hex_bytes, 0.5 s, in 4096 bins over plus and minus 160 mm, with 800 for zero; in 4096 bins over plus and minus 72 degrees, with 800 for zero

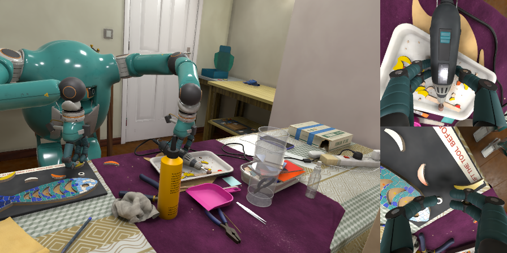R -310 415 747, 2 100 -1, 3 1 100, 20, tips 0 -19 129, 12 18 131, -12 18 131. L 10 405 879, -4 98 19, 57 -13 81, 39, tips 0 27 145, 12 -29 147, -12 -28 147. Base. Camera 450, 3 32 95, 99 -11 0

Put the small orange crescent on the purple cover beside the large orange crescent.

99F635835800800800D6D800800800800800800800800800800800800800800800CF3800800800800800800800800800800800800
